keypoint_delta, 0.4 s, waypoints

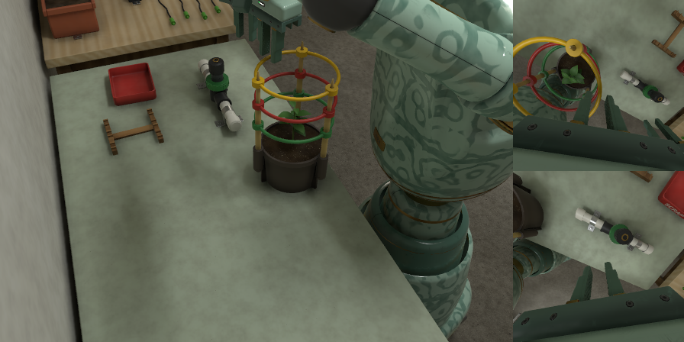R -26 586 1024, 0 100 0, -86 0 51, 24. L 25 516 830, -1 100 0, -62 -1 78, 24. Base. Camera 793, 0 71 70, 100 0 0

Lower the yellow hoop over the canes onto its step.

R500500500501500499501499500 L493464447502501499503500499 B500500500
